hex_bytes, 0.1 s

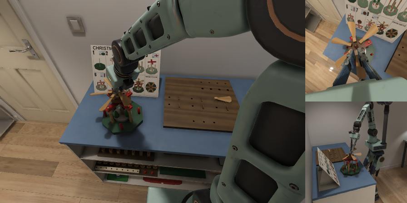R -148 432 458, -31 86 40, 80 1 60, 13. Base. Head 5 48. Camera 680, 0 74 67, 100 0 0

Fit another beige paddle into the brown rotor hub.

803803807800800800FFA800800800800800
